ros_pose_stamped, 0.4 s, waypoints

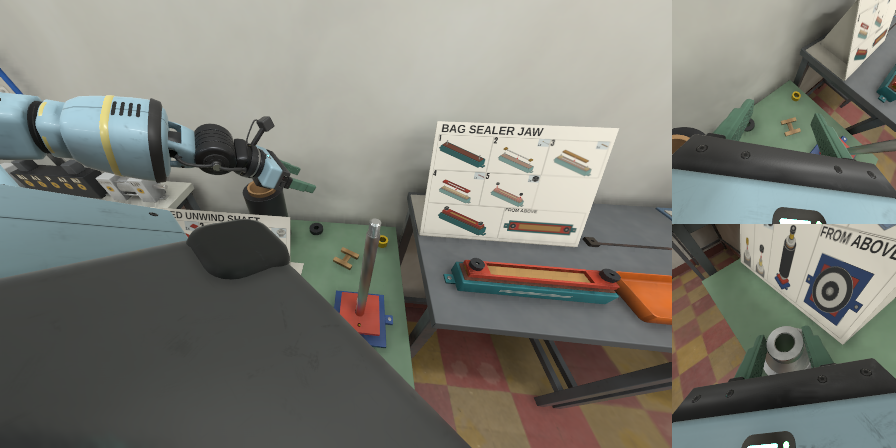R 149 325 76, -13 83 -55, 99 16 1, 49. L 425 470 336, 79 -17 -59, -22 -97 -2, 81. Base. Head 46 45. Camera 149 59 660, 49 51 -71, 72 -69 0
right_pose: {position: {x: 0.1486, y: 0.3248, z: 0.0760}, orientation: {x: -0.567, y: -0.673, z: -0.311, w: 0.359}}
right_gripper: {position: 0.0492}
left_pose: {position: {x: 0.4254, y: 0.4705, z: 0.3363}, orientation: {x: 0.886, y: -0.105, z: 0.450, w: 0.041}}
left_gripper: {position: 0.0808}
base: {forward: 0.0000, left: 0.0000, turn_left: 0.000}
head: {pan: 0.804, tilt: 0.784}

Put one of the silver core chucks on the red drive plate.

right_pose: {position: {x: 0.1972, y: 0.2663, z: 0.1998}, orientation: {x: -0.512, y: -0.715, z: -0.279, w: 0.385}}
right_gripper: {position: 0.0357}
left_pose: {position: {x: 0.4253, y: 0.4704, z: 0.3365}, orientation: {x: 0.886, y: -0.105, z: 0.450, w: 0.041}}
base: {forward: 0.0001, left: -0.0002, turn_left: 0.000}
